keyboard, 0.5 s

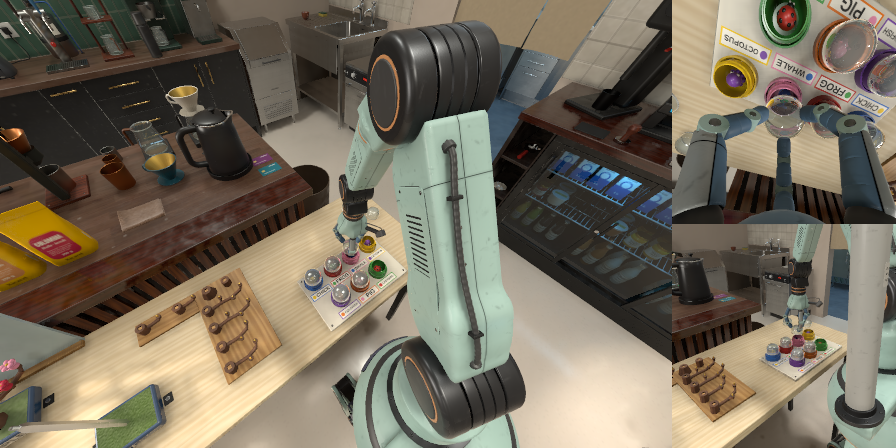R 48 654 439, 0 100 0, -86 0 -51, 40, tips 0 -28 146, 24 14 146, -25 14 146. Base. Camera 754, 0 78 62, 100 0 0

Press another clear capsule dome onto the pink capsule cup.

> d2 f2 x15
